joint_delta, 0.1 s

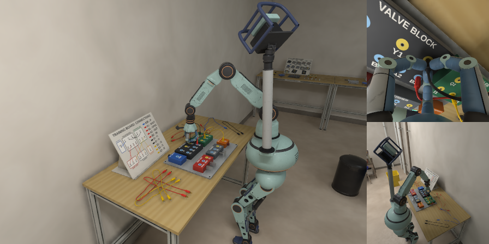R joints -25 35 104 -5 35 112, 437 210 881, 0 0 -100, 13 -99 0, 8, tips 0 -11 131, 11 6 132, -10 6 132. Torso joints 290. Base. Camera -302 1486 1661, 49 -78 -39, -85 -53 0

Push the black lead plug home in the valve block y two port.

R500499501500499500492t500501498i495497496m504498496 B500500500
